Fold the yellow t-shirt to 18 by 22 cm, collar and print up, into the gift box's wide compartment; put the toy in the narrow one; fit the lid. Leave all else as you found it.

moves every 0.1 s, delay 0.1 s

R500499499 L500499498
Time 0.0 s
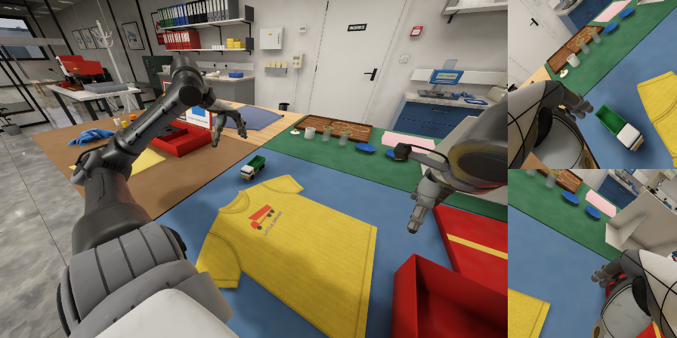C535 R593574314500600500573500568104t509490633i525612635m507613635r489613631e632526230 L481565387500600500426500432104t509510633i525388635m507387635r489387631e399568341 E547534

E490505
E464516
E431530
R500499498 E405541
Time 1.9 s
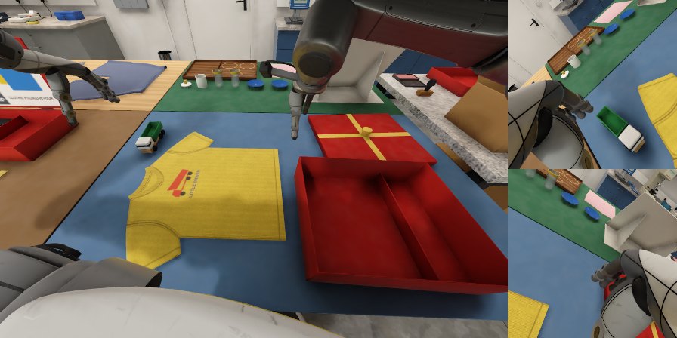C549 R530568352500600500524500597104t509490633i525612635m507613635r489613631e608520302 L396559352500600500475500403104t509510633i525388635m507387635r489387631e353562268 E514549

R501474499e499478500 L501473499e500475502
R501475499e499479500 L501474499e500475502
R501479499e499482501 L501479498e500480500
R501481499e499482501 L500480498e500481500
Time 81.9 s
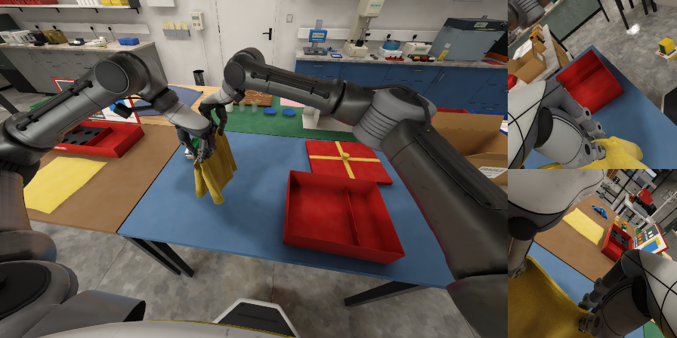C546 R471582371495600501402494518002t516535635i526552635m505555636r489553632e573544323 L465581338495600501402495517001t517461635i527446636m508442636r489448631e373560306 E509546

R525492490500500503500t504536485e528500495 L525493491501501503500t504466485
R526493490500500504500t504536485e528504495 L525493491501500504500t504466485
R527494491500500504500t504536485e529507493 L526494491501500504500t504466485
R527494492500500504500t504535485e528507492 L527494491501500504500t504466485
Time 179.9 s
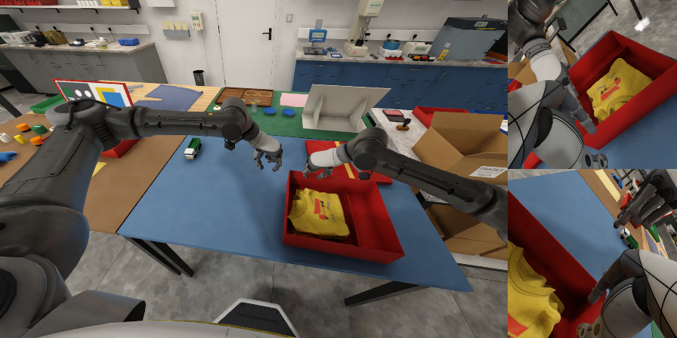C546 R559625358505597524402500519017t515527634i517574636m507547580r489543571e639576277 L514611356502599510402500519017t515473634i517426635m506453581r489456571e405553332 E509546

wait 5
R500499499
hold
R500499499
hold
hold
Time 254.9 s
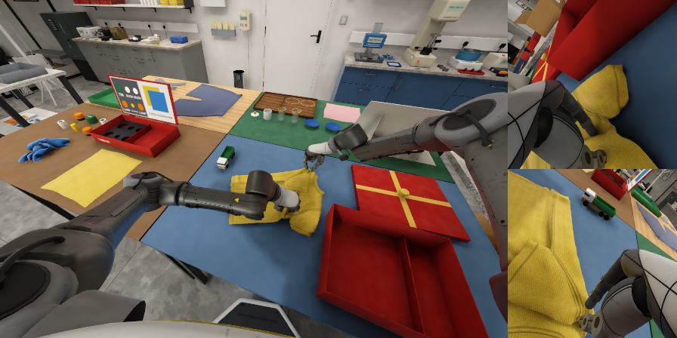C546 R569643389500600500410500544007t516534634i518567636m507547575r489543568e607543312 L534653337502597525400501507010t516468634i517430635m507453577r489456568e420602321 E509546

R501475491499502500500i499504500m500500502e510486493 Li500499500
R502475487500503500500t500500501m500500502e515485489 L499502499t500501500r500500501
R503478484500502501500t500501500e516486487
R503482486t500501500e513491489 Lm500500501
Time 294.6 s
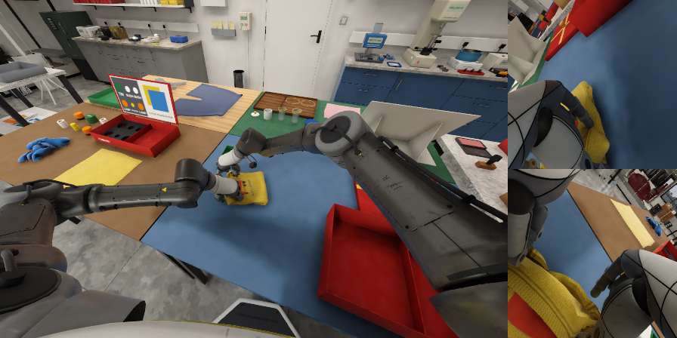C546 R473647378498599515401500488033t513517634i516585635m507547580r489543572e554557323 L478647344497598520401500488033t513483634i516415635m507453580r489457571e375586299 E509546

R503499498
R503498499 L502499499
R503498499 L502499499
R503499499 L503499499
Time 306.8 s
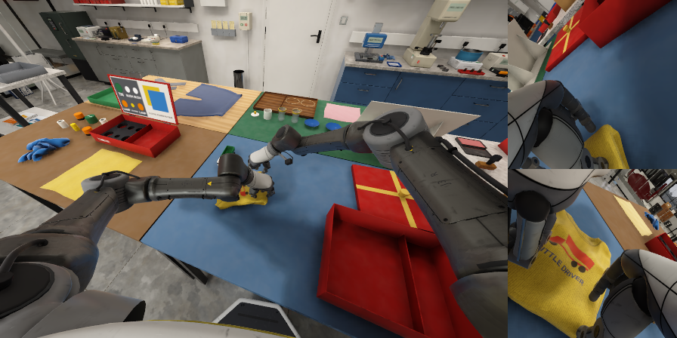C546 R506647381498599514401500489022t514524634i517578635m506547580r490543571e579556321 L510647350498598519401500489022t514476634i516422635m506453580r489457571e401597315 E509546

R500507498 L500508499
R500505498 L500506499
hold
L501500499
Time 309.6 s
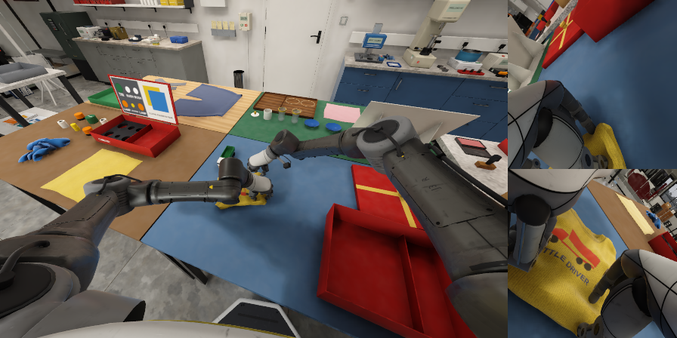C546 R505651382498599515401500489016t515528634i516573635m506547580r490543571e577559322 L509651350497598520401500489017t515473634i516426636m506453580r489457571e402599315 E509546

R497500499t500503500i500496500 L498503499t501495500i500506500
R498501499t500504500i500496500 L498503499t501494500i500507500
R498501499i500496500 L497503499t501494500i500507500
R498501499t500504500i500496500 Lt501494500i501508500
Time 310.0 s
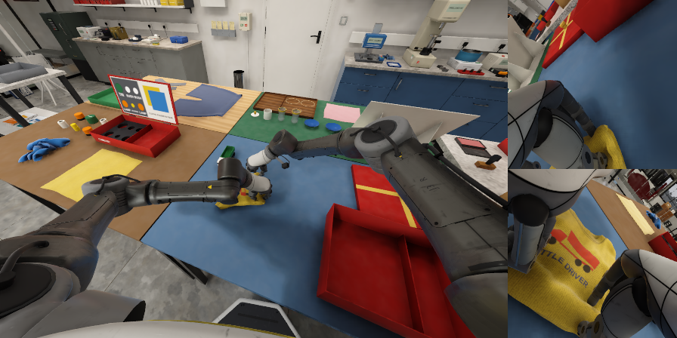C546 R503651382498599515401500489011t515530634i516569635m506547580r490543571e577559322 L508651350498598520401500489011t515470635i517432636m506453580r489457571e401599315 E509546

R497502499t501505500i501496500 L498503498t501494499i501508499
R497502499t501505500i501496500 L498503498t501493499i501509499
R497501499t501506500i500496501 L498503499i501509499
R497501498t501507499i500496500 L498503499t501494500
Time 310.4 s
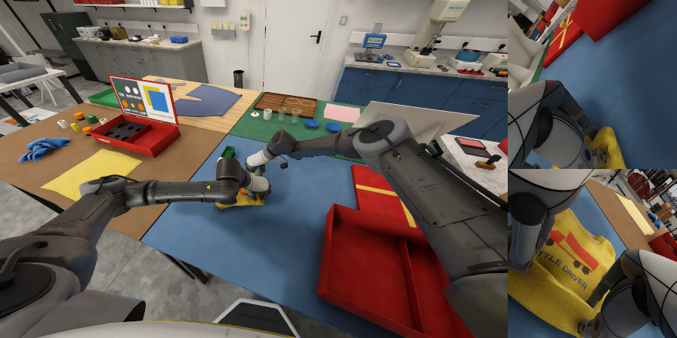C546 R502651382498599515401500489007t515532635i517564635m506547580r490543571e576560322 L507651350498598520401500489005t516466635i517437637m506453580r489457571e400598314 E509546

R497502498t501508499i500495500 L498503499t501494499i502510497
Ri501494500 L498503499t502482494i504522492m501500497r500499498
R500501499t501502500 Lt503471489i506532486r500500497
Ri501493499 Lt504469487i506534483m500500496r500500497
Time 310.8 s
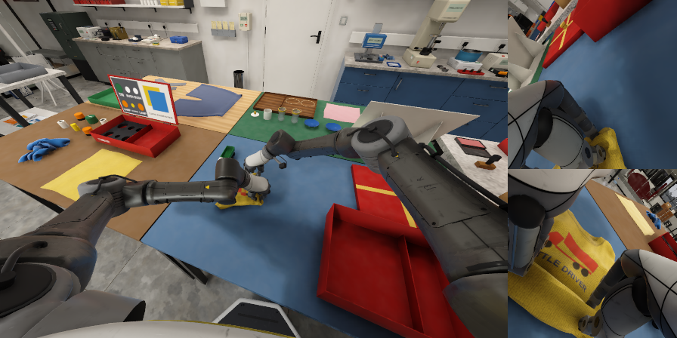C546 R501651381498599515401500489002t516535635i517559636m506547580r490543571e575559322 L507651350498598520401500489000t516462634i519442636m507453579r489456570e399598314 E509546

Rt501504499i501496499 Lt503471488m500500497r500500497
Rt502516496i503486495m500500498r500501499 Lt503471488m500500497r500500497
R501502500t503527491i504476490m500500496r500500497 Lt503470487m500500497r500500497
Rt504534486i505469484r500500497 Lt503470487m500500497r500500497
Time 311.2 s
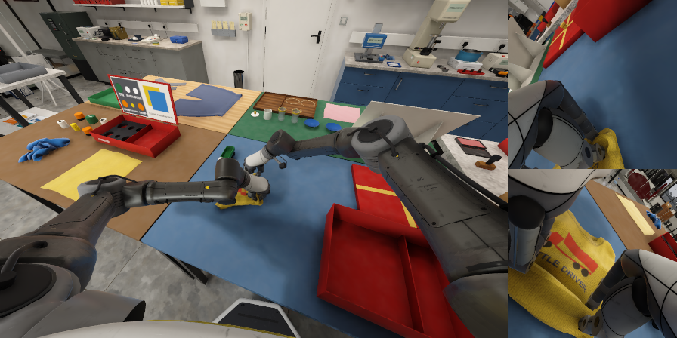C546 R501651381498599515401500489000t516536635i519556636m506547579r489544570e575559322 L507651350498598520401500489000t517462634i518443636m507453575r489456566e399598314 E509546

Rt504532486i505469484m500500497r500500497 Lt503470487m500500497r500499497
Rt504534486i505469484m500500497r500500497 Lt503470487m500500497r500499497
Rt504534486m500500497r500500497 Lt503470487m500500497
R501501499t504534486m501500497r500500497 Lt503470487m500499497r500499498
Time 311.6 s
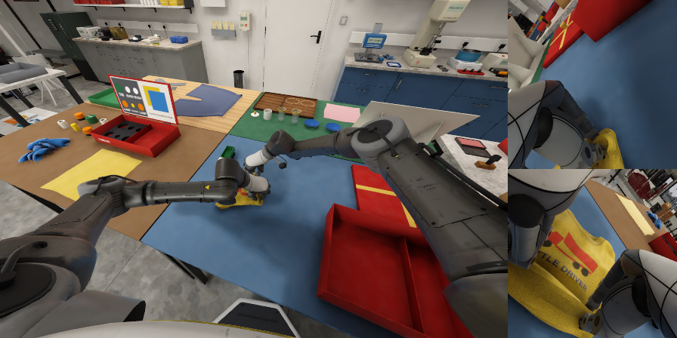C546 R501651381498599515401500489000t516537635i518554635m506547575r490543566e575559322 L507651350498598520401500489000t517462634i518443636m507453571r489455562e399598314 E509546

R502499499t504535485i506469483m501500497r500501497 L501500499t503470487
R503496499t504535485m500500497r500501497 L502497500t503470487m500499498r500499499
R504494500t504535485m500500497 L503495500t503470487m500499499r500499499
R504492499t504534486m500501497r500501498 L504493499t503470487
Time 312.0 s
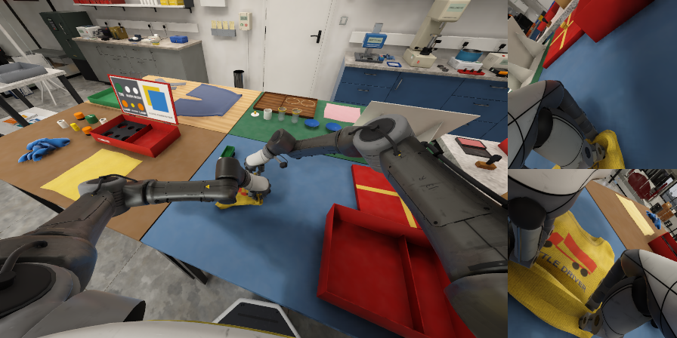C546 R502650381498599515401500489000t516537635i518555635m507547571r489544562e576558322 L507650350498598520401500489000t517461634i518443636m507452568r489454561e400598314 E509546

R504492499t504534486 L504492499t503470487
R504492499t504534486m500501498r499501499 L505492499t503470487
R504492499t504534486r499502499 L505492499t503470487
R504493499t504534486 L504493499t503470487
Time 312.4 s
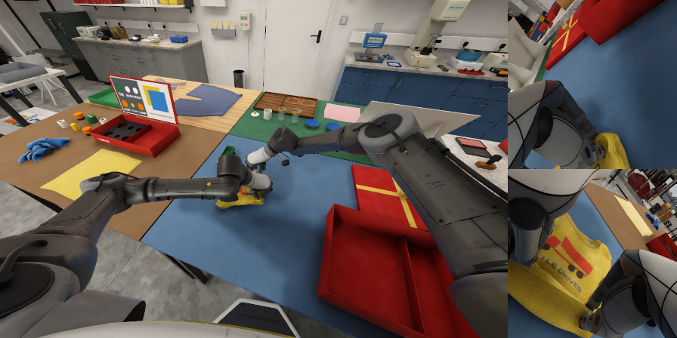C546 R503647381498599515401500489000t516537635i518555636m507548568r489546561e577556322 L509647350498598520401500489000t517461634i518443636m507451568r489454560e401597315 E509546

R503495499t504534486 Lt503470487
Rt504534486 Lt503471487
Rt504534485 Lt503471487
Rt504534485 Lt503471487
Rt504534485 Lt503471488
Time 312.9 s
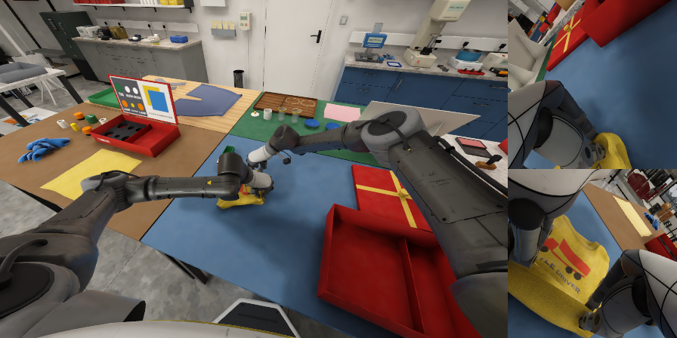C546 R504645381498599515401500489000t516538635i518555636m507548567r488547560e578554322 L510646350498598519401500489000t517461634i518443636m507451568r489454560e401596316 E509546

Rt504534485 Lt503471488 B499499499
Rt504534486 Lt503471488 B490496490
Rt504534486 Lt503471487 B476491475
R503497495501500500500t504534485 Lt503470487 B463486462
Rt504534485 L504495493t503471487 B455484455
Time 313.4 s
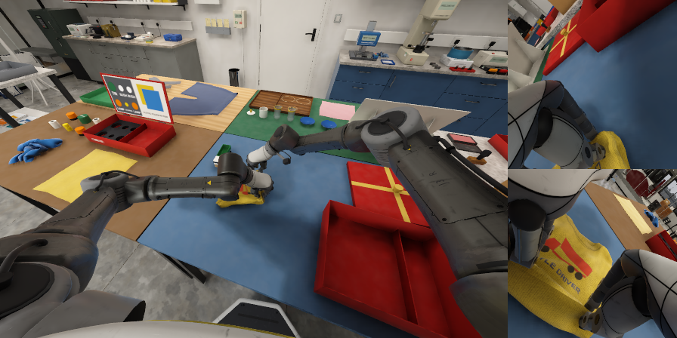C547 R505646380499599514401500489000t516538635i518555636m507548567r488547560e580554319 L510647349498598519401500489000t517461634i518443636m507451568r489454560e402596313 E509546

R502497496t504534485 Lt503471487 B455483454
Rt504534485 Lt503471487 B462486461
Rt504534485 Lt503471488 B474490473
Rt504534485 Lt503471488
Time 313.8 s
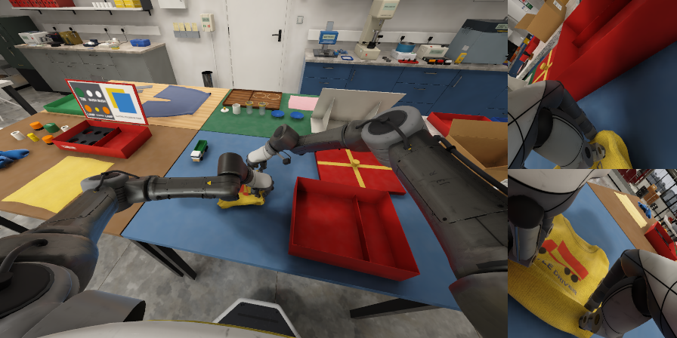C546 R503645382498599515401500489000t516538635i518555636m507548567r488547560e577554324 L509645351497598520401500489000t517461634i518443636m507451568r489454560e400596318 E509546

Rt504534485 Lt503471488
Rt504534485 Lt503471487
Rt504534485 Lt503471487
Rt504534485 L501497495501500500500t503471487
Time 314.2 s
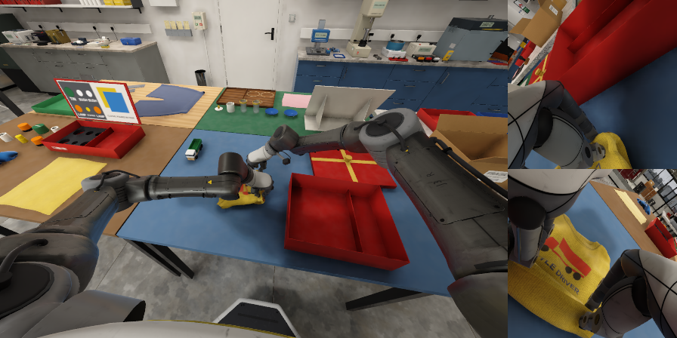C546 R504646381499599514401500489000t516538635i518555636m507548567r488547560e578554321 L510646350498598519401500489000t517461634i518443636m507451568r489454560e402596315 E509546

Rt504534485 Lt503471487
Rt504534485 Lt503471487
Rt504534485 L500500500t503471487
Rt504534485 Lt503471487
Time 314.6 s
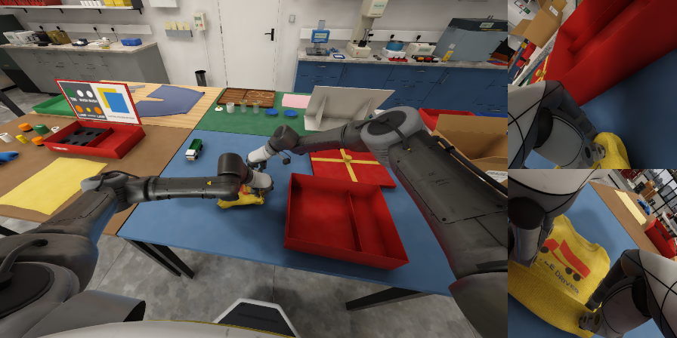C546 R504645382498599515401500489000t516538635i518555636m507548567r488547560e578554322 L509646350498598520401500488000t517461634i518443636m507451568r489454560e401597316 E509546

Rt504534485 Lt503471487
Rt504534485 Lt503471487
Rt504534485 Lt503471487
R501499495500501500500t504534485 L500499495500501500500t503471487
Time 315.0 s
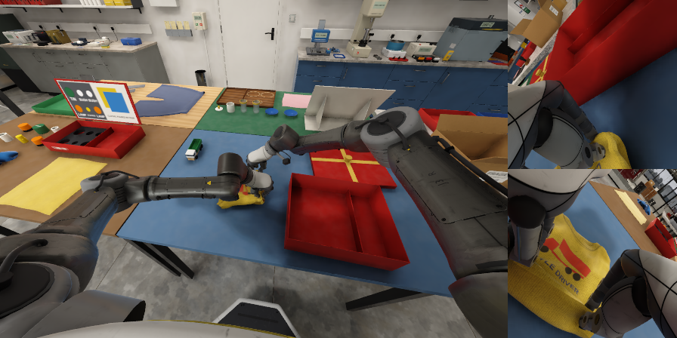C546 R504646381499599515401500489000t516538635i518555636m507548567r488547560e578554322 L509646350498598520401500488000t517461634i518443636m507451568r489454560e401596316 E509546

R502499491500503500500t504534485 L499499491500502500500t503471487
R503498487500504500500t504534485 L498499487500504500500t503471487
R504497485500504500500t504534485 L499499485500505500500t503471487
R505497482500505500500t504534485 L499498483500505500500t503471487
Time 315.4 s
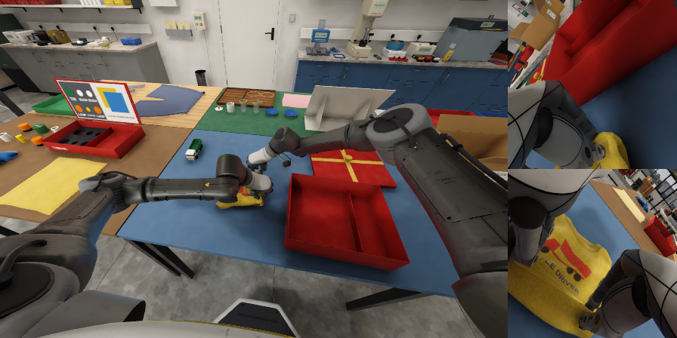C546 R505646378499599515400500492000t516538635i518555636m507548567r488547560e581552321 L509646347499598520400500492000t517461634i518443636m507451568r489454560e400596315 E509546

R506496480500506500500t504534485 L499497480500506500500t503471487
R507495478500507501500t504534485 L500496478500507500500t503471487
R509494477500508501500t504534485 L500494476500508500500t503471487
R511492477500508500500t504534485 L501491475500508501500t503471487
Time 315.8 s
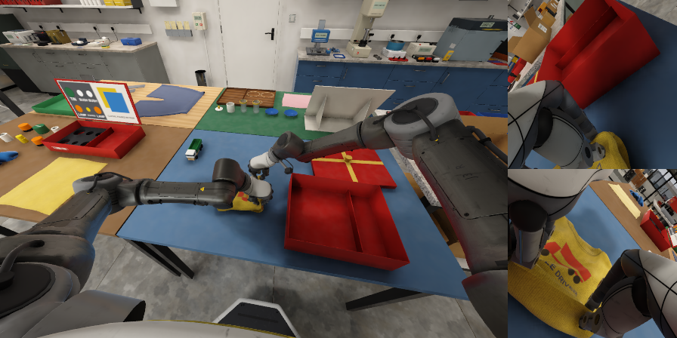C546 R507644370500599515400500501000t516538635i518555636m507548567r488547560e588546320 L509645339501598520400501501000t517461634i518443636m507451568r489454560e397596314 E509546

R512490477500507500500t504534485 L503489475500508501500t503471487
R513488479500507500500t504534485 L505487478499508500500t503471488
R514486482500507500500t504534485 L508484483499508500500t503471488
R514484488499504500500t504534485 L511482489t503471487
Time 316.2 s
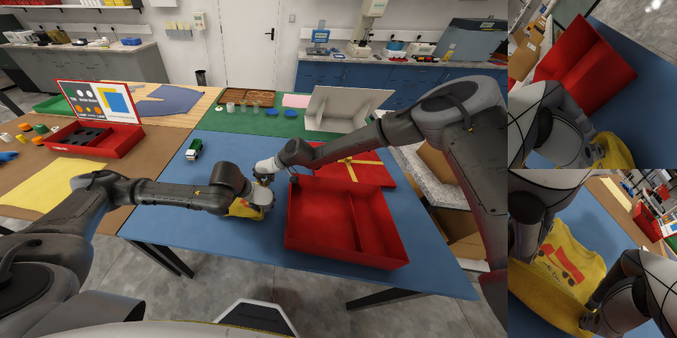C546 R512640361502599515401500513000t516538635i518555636m507548567r488547560e595537317 L509640329503598520401500513000t517461634i518443636m507451568r489454560e397593315 E509546

R516483492499502500500t504534485 L514481493500502500500t503471487
R516480494t504534485 L515479494500502500500t503471487
R516478493500501500500t504534485 L516478493t503471487
R516478494t504534485 L516480494t503471487
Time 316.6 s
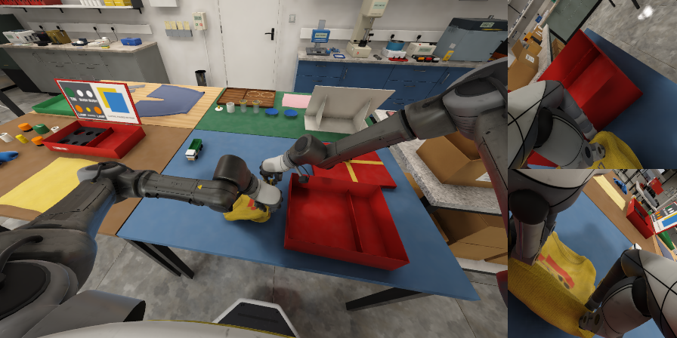C546 R519632356502599515402500518000t516538635i518555636m507548567r488547560e602527312 L516631325504598520402500519000t517461634i518443636m507451568r489454560e404589322 E509546

R517481494499501499500t504534485 L517481494499501500500t503471487
R519483494t504534485 L519483494t503471487
R520484494t504534485 L520485494t503471487
R523486495500500500500t504534485 L522487494t503471487
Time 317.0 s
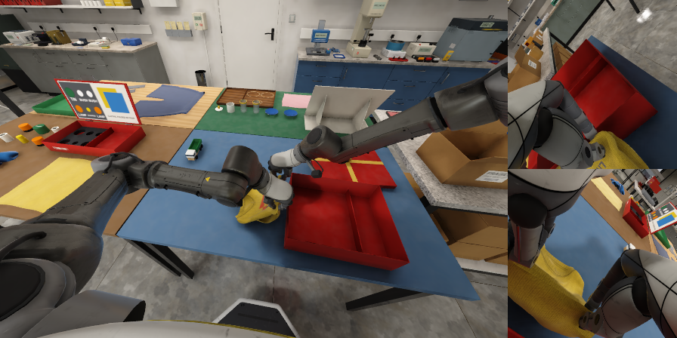C546 R526624355503599515402500519000t516538635i518555636m507548567r488547560e607521308 L523624323504598519402500519000t517461634i518443636m507451568r489454560e410586326 E509546

R524488495t504534485 L524489495501500500500t503471487
R524492495t504534485 L524493495t503471487
R523496494t504534485 L523496494t503471487
R523499494t504534485 L522499494t503471487
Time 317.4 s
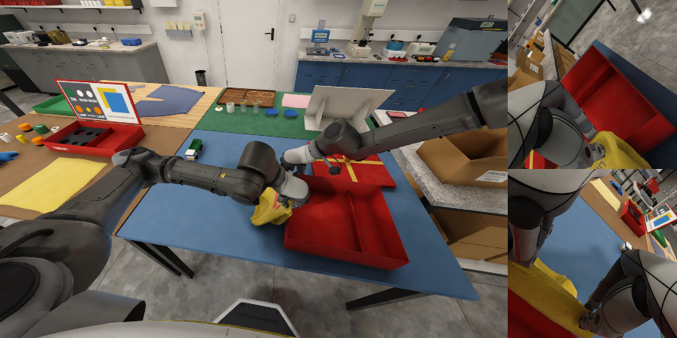C546 R536620353503599515402500519000t516538635i518555636m507548567r488547560e615518301 L533620321504598520402500519000t517461634i518443636m507451568r489454560e421586330 E509546

R522501495t504534485 L521501494t503471487
R521503495t504534485 L520503495t503471487
R519504495t504534485 L518504495t503471487
R516504496t504534485 L515505496t503471487
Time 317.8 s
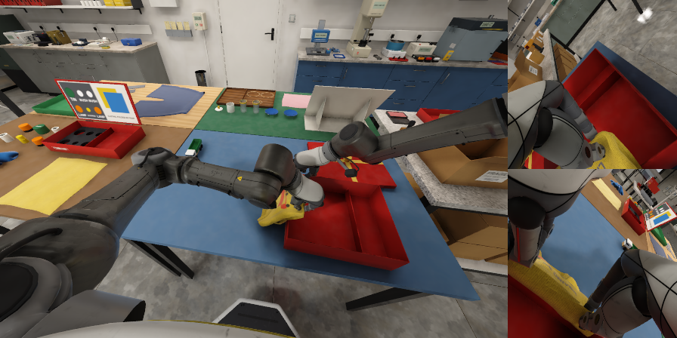C546 R546620351503599515402500519000t516538635i518555636m507548567r488547560e622519295 L542621319504598520402500519000t517461634i518443636m507451568r489454560e432587332 E509546

R513504496t504534485 L513505496t503471487
R509504497t504534485 L510504497t503471487
R507504498t504534485 L506503497t503471487
Rt504534485 L502501498t503471487
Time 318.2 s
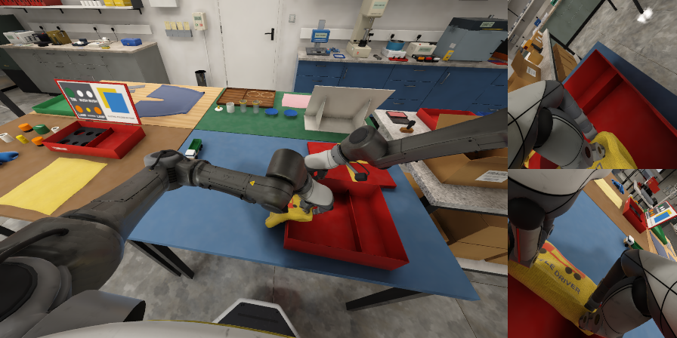C546 R553623349503599515402500519000t516538635i518555636m507548567r488547560e626521292 L548623318504598520402500519000t517461634i518443636m507451568r489454560e438589332 E509546

Rt504534485 Lt503471487
Rt504534485 L499499499t503471487
Rt504534485 Lt503471487
Rt504534485 Lt503471487
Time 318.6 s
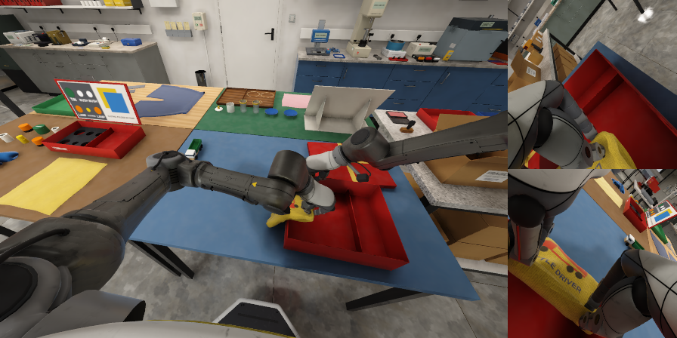C546 R554623349503599515402500519000t516538635i518555636m507548567r488547560e627522292 L549623318504598520402500519000t517461634i518443636m507451568r489454560e439590331 E509546

Rt504534485 Lt503471487
Rt504534485 L498499499t503471487
R498499499t504534485 Lt503471487
Rt504534485 Lt503471487
Rt504534485 Lt503471487
Rt504534485 Lt503471487
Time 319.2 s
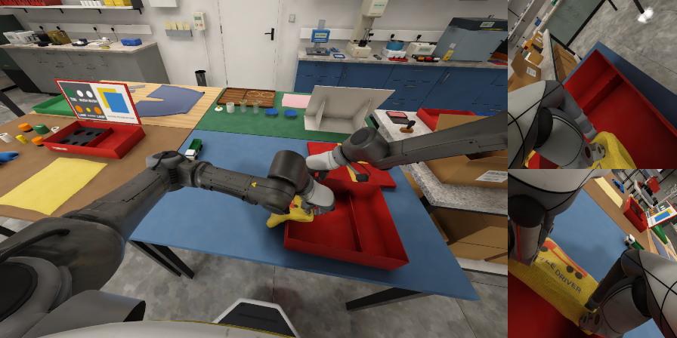C546 R553623349503599515402500519000t516538635i518555636m507548567r488547560e627522292 L549623318504598520402500519000t517461634i518443636m507451568r489454560e439590331 E509546

Rt504534485 Lt503471487
Rt504534485 Lt503471487
Rt504534485 Lt503471487
Rt504534485 Lt503471487
Rt504534485 Lt503471487
Rt504534485 Lt503471487
Rt504534485 Lt503471487
Rt504534485 Lt503471487
Rt504534485 Lt503471487
Rt504534485 Lt503471487
Rt504534485 Lt503471487
Rt504534485 Lt503471487
Rt504534485 Lt503471487
Rt504534485 Lt503471487
Rt504534485 Lt503471487
Rt504534485 Lt503471487
Rt504534485 Lt503471487
Rt504534485 Lt503471487
Rt504534485 Lt503471487
Rt504534485 Lt503471487
Rt504534485 Lt503471487
Rt504534485 Lt503471487
Rt504534485 Lt503471487
Rt504534485 Lt503471487
Rt504534485 Lt503471487
Rt504534485 Lt503471487
R501500499t504534485 L501501498t503471487
R504502498t504534485 L504502498t503471487
R507504497t504534485 L507504498t503471487
R509505497t504534485 L509505497t503471487
R511506497t504534485 L511507496t503471487
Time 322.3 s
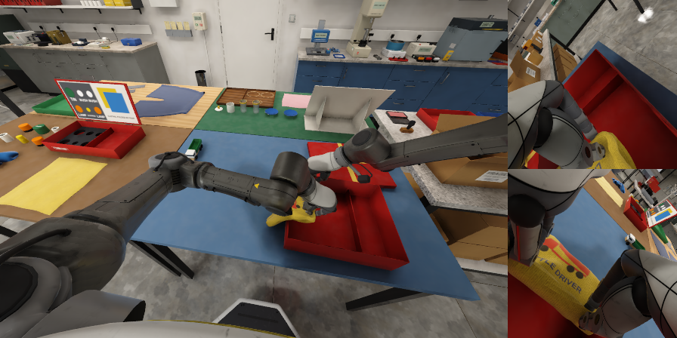C546 R555624349503599515402500519000t516538635i518555636m507548567r488547560e628523291 L551625318504598520402500519000t517461634i518443636m507451568r489454560e441591331 E509546

R513507496t504534485 L513508496t503471487
R515509495500501500500t504534485 L514508497t503471487
R515509496t504534485 L515508496t503471487
R515509496t504534485 L515509495t503471487
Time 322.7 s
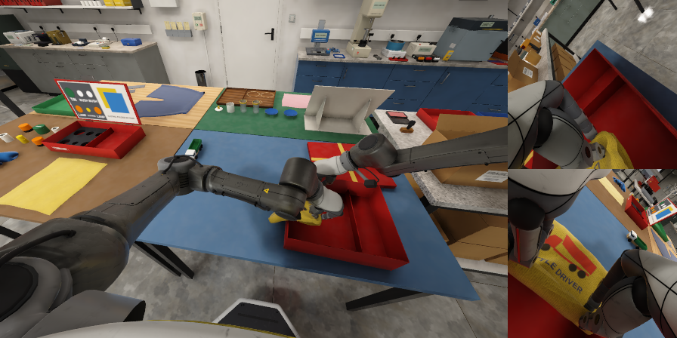C546 R562629348503599515402500520000t516538635i518555636m507548567r488547560e633527287 L558629316504598520402500519000t517461634i518443636m507451568r489454560e448594330 E509546

R514509496t504534485 L514510495t503471487
R514510496t504534485 L514510496t503471487
R515510496t504534485 L514510497t503471487
R514511496t504534485 L514510496t503471487
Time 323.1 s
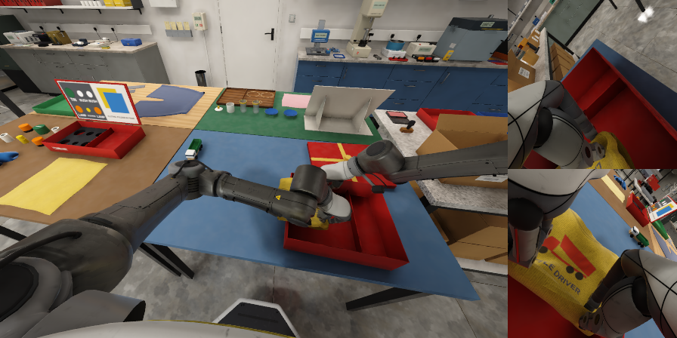C546 R568633347503599515402500520000t516538635i518555636m507548567r488547560e636530285 L564633315504598520402500519000t517461634i518443636m507451568r489454560e453596328 E509546

R514510496t504534485 L514510496t503471487
R514510497t504534485 L514510496t503471487
R514510496t504534485 L514510496t503471487
R514509496t504534485 L514509496t503471487
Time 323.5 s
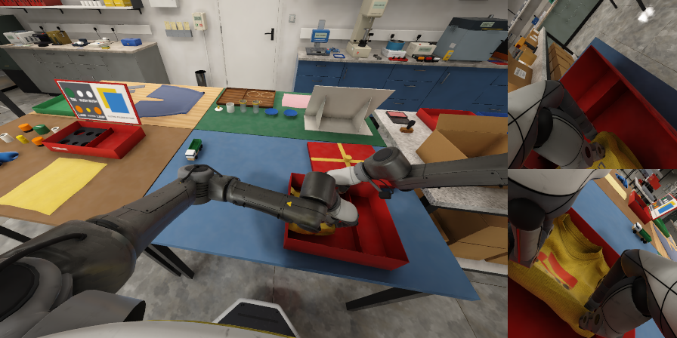C546 R575638345503599515402500520000t516538635i518555636m507548567r488547560e639535281 L571638314504598519402500519000t517461634i518443636m507451568r489454560e459599326 E509546

R515508496t504534485 L514508495t503471487
R515507496t504534485 L514507495t503471487
R514506495t504534485 L515506496t503471487
R513505496t504534485 L513505497t503471487
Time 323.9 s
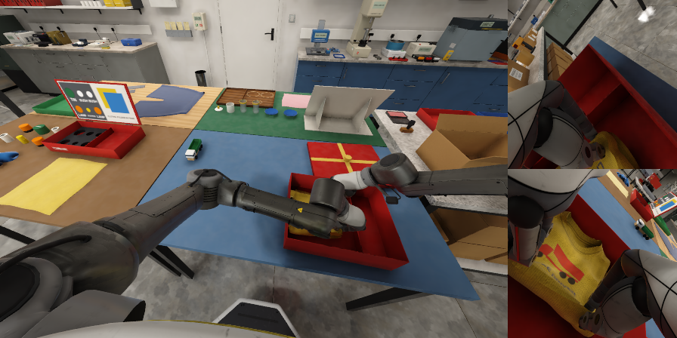C546 R582642344503599515402500520000t516538635i518555636m507548567r488547560e642538278 L577642312504598520402500519000t517461634i518443636m507451568r489454560e465601323 E509546

R512503497t504534485 L511503496t503471487
R509502497t504534485 L509502497t503471487
R506501498t504534485 L506501498t503471487
R502500499t504534485 L502500498t503471487
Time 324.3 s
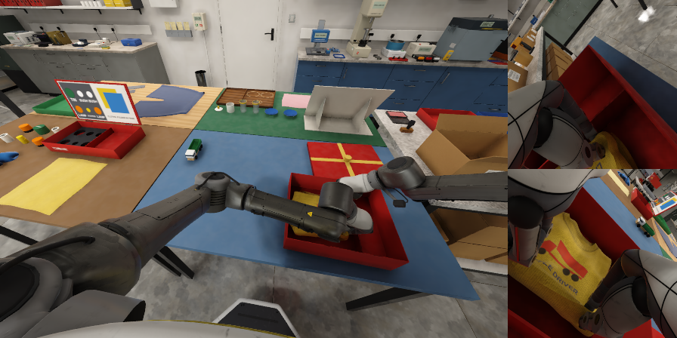C546 R587644343503599515402500520000t516538635i518555636m507548567r488547560e644540275 L583644311504598520402500519000t517461634i518443636m507451568r489454560e470601321 E509546

R500499499t504534485 L500499499t503471487
Rt504534485 Lt503471487
Rt504534485 Lt503471487
Rt504534485 Lt503471487
Rt504534485 Lt503471487
Rt504534485 Lt503471487
Rt504534485 Lt503471487
